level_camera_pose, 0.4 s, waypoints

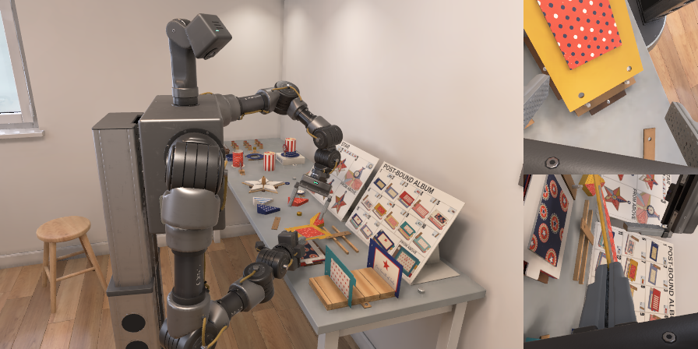R 137 626 1097, 49 14 86, -11 -97 22, 0. L 166 599 1272, -37 88 -30, -89 -25 38, 110. Base. Camera 731, 0 34 94, 100 -1 0
R534656524549514586489403522000 L541650568463588470411475538110 B500500500

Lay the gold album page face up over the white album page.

R534663524547518586497402522000 L538658568464588471411475538110
